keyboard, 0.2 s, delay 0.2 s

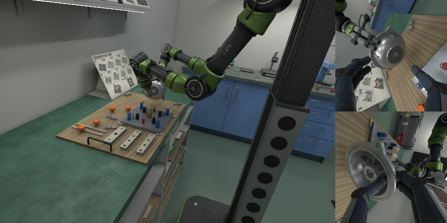R -21 374 1269, -16 42 -90, 22 -87 -44, 0, tips 0 -12 145, 12 6 145, -12 5 145. L -55 388 1177, 17 48 86, 21 84 -50, 88, tips 0 53 146, 12 -52 147, -12 -52 147. Base. Camera 560, 5 41 91, 99 -12 0

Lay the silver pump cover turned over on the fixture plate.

R> a1 f1 x1 L> w2
